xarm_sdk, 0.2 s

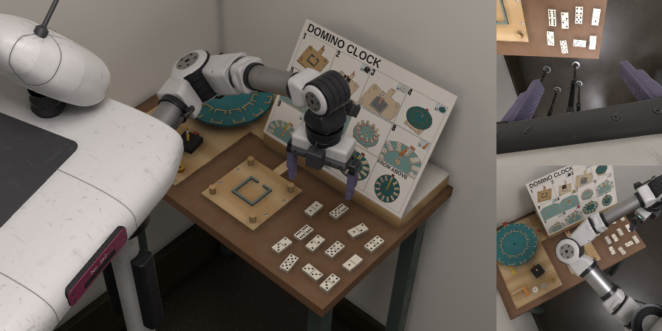R 512 -316 270, 0 0 -100, 0 -100 0, 110. Base. Camera -526 -734 1422, 62 35 -70, 47 -88 -2
arm.set_servo_cartesian([511.9, -315.6, 270.1, 180.0, 0.0, 0.0])
arm.set_gripper_position(850)
base.move(0.0, 0.0, 0.0)

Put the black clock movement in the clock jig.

arm.set_servo_cartesian([521.4, -295.6, 262.1, 180.0, 0.0, 0.0])
arm.set_gripper_position(549)
base.move(0.2, 0.1, 0.0)
